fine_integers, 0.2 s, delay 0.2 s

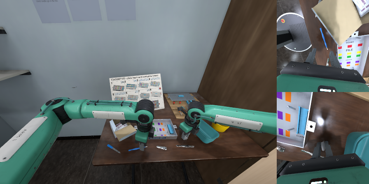R 479 -300 782, 0 0 -100, 43 -90 0, 16. L 413 -41 846, 0 0 -100, 94 -34 0, 47. Base. Camera 145 -5 1295, 86 -3 -50, -4 -100 0
47925,-29980,78202,30621,6988,17,1568,41324,-4114,84615,25698,18001,33,4705,0,0,0

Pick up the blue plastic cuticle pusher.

47921,-29997,78098,30588,6996,20,1550,41362,-3953,80693,25637,18026,27,4705,9,16,4
